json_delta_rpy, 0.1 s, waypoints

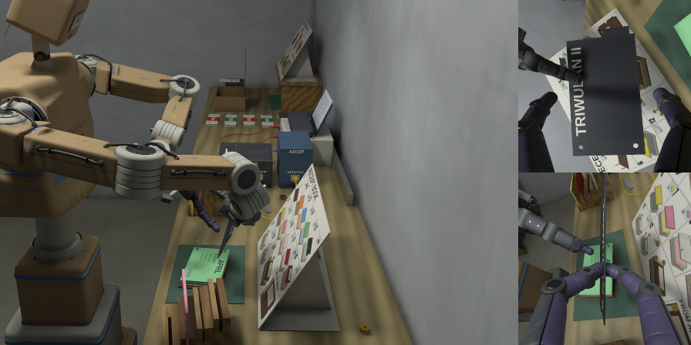R 481 -90 215, -14 79 -60, 94 -10 -34, 0, tips 0 -7 144, 0 5 145. L 443 -38 202, 74 -46 -49, -25 49 -84, 119, tips 0 68 146, 0 -67 147. Base. Camera 510 -1379 859, 2 93 -37, 100 -1 2

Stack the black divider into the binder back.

{"right": {"position": {"x": 0.0, "y": 0.1, "z": 0.1}, "rotation": {"roll": -0.2, "pitch": -0.2, "yaw": -0.4}, "thumb": {"thumb_x": 0.0, "thumb_y": 27.5, "thumb_z": -17.6}, "index": {"index_x": 0.0, "index_y": -38.9, "index_z": -31.8}}, "left": {"position": {"x": 0.2, "y": 0.0, "z": -0.1}, "rotation": {"roll": 0.1, "pitch": 0.5, "yaw": 0.4}, "grip": 0.95, "index": {"index_x": 0.0, "index_y": -0.8, "index_z": 0.9}}, "base": {"forward": 0.5, "left": -0.4, "turn_left": 0.0}}
